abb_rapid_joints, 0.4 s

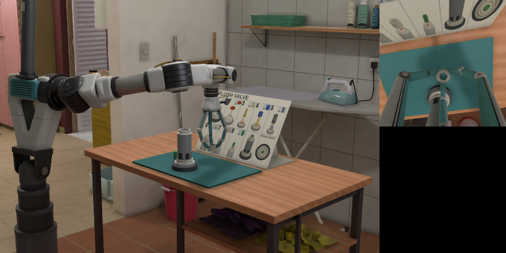R joints -40 108 39 85 -78 82 -30, 523 -495 94, 2 -1 -100, -80 -60 -1, 32, tips 0 -21 199, 20 12 199, -20 12 199. Torso joints 277. Base. Camera -1396 -1639 671, 82 53 -22, 55 -84 0
MoveAbsJ [-39.7,108.0,39.1,85.2,-77.8,82.2,-30.4], vmax, fine, tool0;
g_MoveTo 31.8;
Set_thumb [0.0,-20.5,198.7];
Set_index [20.2,11.7,198.8];
Set_middle [-19.6,12.2,199.2];
Set_torso [276.6];
Set_base [0.0,0.0,0.0];

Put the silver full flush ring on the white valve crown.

MoveAbsJ [-26.4,102.3,44.4,95.2,-80.9,97.2,-23.6], vmax, fine, tool0;
g_MoveTo 17.1;
Set_thumb [0.0,-10.2,196.4];
Set_index [7.9,4.1,195.0];
Set_middle [-6.6,3.2,194.2];
Set_torso [277.6];
Set_base [-0.2,0.0,0.0];
